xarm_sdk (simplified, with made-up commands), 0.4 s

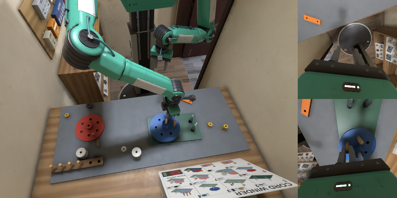R 514 2 108, 0 0 -100, 100 1 0, 10. L 245 29 182, 0 0 -100, -55 -83 0, 44. Base. Camera 878 -198 851, -54 14 -83, 24 97 0
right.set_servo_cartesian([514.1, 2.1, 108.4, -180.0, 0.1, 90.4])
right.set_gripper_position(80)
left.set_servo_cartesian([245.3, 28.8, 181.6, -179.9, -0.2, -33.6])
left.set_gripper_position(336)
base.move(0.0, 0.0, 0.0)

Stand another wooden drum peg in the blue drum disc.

right.set_servo_cartesian([514.0, 1.8, 99.4, -180.0, 0.1, 90.4])
right.set_gripper_position(165)
left.set_servo_cartesian([245.3, 28.7, 181.6, -179.9, -0.2, -33.6])
base.move(-0.1, 0.1, 0.0)
